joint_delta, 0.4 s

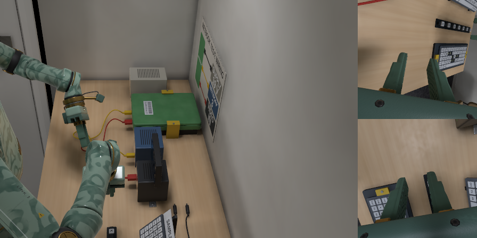R joints 53 58 -72 125 91 -87 16, 352 -194 148, 6 24 -97, 96 -28 -1, 29. L joints 31 36 -54 119 82 -73 62, 345 20 155, 5 -69 -72, -32 -70 64, 30. Torso joints 414. Base. Camera 181 -939 1064, 35 69 -64, 91 -39 8

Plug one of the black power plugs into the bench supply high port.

R500501500503499500502500 L499501500503498500502500 B533481556
